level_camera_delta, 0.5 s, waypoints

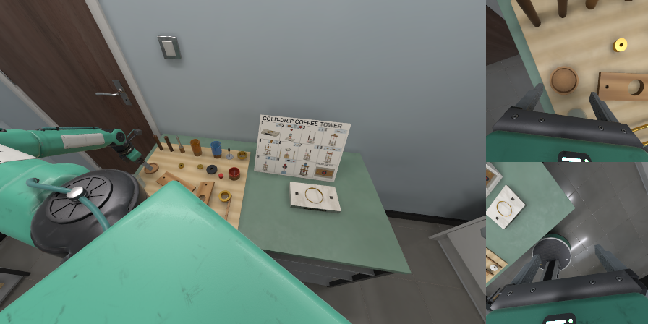R 514 324 69, 0 100 0, 78 0 -62, 110. L -507 654 558, 14 98 17, 79 -1 -61, 94. Base. Head 38 49. Camera 1473, 0 76 66, 100 0 0

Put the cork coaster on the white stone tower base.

R500500500500500500500 L501551516 B500500500
